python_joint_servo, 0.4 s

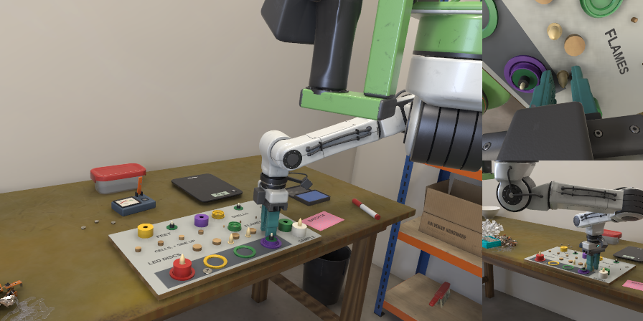R joints 76 88 -115 126 73 -72 -2, 716 -167 774, 0 0 -100, 82 -57 0, 23. Torso joints 340. Camera 247 626 1234, 56 -77 -29, -79 -60 7
arm.servo_j([1.335, 1.535, -2.002, 2.202, 1.275, -1.251, -0.035])
arm.gripper.move(0.023)
torso.move(0.340)

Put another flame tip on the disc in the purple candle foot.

arm.servo_j([1.336, 1.536, -2.001, 2.203, 1.277, -1.251, -0.035])
arm.gripper.move(0.008)
